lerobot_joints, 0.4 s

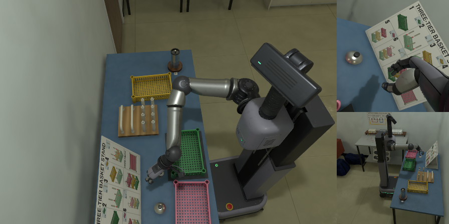R joints 100 18 61 99 54 52 -96, 522 63 127, 1 -1 -100, 96 28 0, 28, tips 12 19 104, 20 60 105, 5 60 105, -8 34 56. Torso joints 746. Base. Camera 532 461 1336, -10 -53 -84, -98 19 -1
{"j1.pos": 99.9, "j2.pos": 18.0, "j3.pos": 61.1, "j4.pos": 98.6, "j5.pos": 53.9, "j6.pos": 52.0, "j7.pos": -96.2, "grip.pos": 35, "thumb_x.pos": 12.3, "thumb_y.pos": 19.1, "thumb_z.pos": 104.1, "index_x.pos": 19.6, "index_y.pos": 59.9, "index_z.pos": 104.9, "middle_x.pos": 5.4, "middle_y.pos": 59.7, "middle_z.pos": 105.2, "ring_x.pos": -8.4, "ring_y.pos": 34.1, "ring_z.pos": 55.6, "t1.pos": 745.7, "forward.pos": 0.0, "left.pos": 0.0, "turn_left.pos": 0.0}

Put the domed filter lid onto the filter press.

{"j1.pos": 92.0, "j2.pos": 1.4, "j3.pos": 61.9, "j4.pos": 79.1, "j5.pos": 57.3, "j6.pos": 43.6, "j7.pos": -107.1, "grip.pos": 35, "thumb_x.pos": 12.5, "thumb_y.pos": 19.0, "thumb_z.pos": 104.1, "index_x.pos": 19.6, "index_y.pos": 60.0, "index_z.pos": 104.9, "middle_x.pos": 5.3, "middle_y.pos": 59.7, "middle_z.pos": 105.1, "ring_x.pos": -8.4, "ring_y.pos": 34.1, "ring_z.pos": 55.3, "t1.pos": 746.5, "forward.pos": -0.1, "left.pos": 0.1, "turn_left.pos": 0.0}
